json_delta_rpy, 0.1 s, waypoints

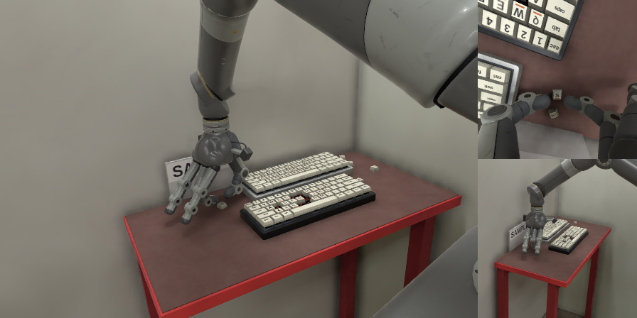R 705 -101 20, -1 4 -100, -8 100 4, 22, tips 0 -24 158, 30 124 157, 0 21 160, -30 125 157. Camera 44 319 443, 75 -55 -38, -61 -79 -8

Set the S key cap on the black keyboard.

{"arm": {"position": {"x": 1.1, "y": 1.3, "z": -9.8}, "rotation": {"roll": 0.0, "pitch": -0.3, "yaw": -0.4}, "grip": 0.11, "thumb": {"thumb_x": 0.0, "thumb_y": 2.6, "thumb_z": -0.5}, "index": {"index_x": 0.0, "index_y": -1.4, "index_z": 1.4}, "middle": {"middle_x": 0.0, "middle_y": -3.1, "middle_z": -1.0}, "ring": {"ring_x": 0.0, "ring_y": -1.6, "ring_z": 1.6}}}
